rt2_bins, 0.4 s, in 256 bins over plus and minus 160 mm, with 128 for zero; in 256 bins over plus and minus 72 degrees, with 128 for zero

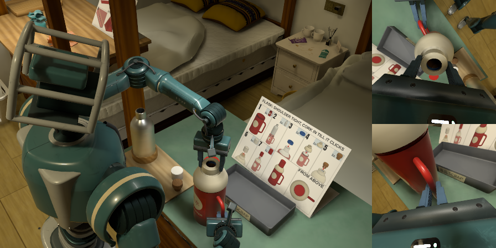R 405 -185 109, 58 64 -50, 75 -66 0, 12. L 430 -92 264, 0 -1 -100, -54 84 -1, 60. Base. Camera -194 -727 1156, 49 60 -63, 77 -63 0

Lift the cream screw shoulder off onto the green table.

0 128 128 128 128 128 128 255 127 128 128 128 128 128 141 128 128 128
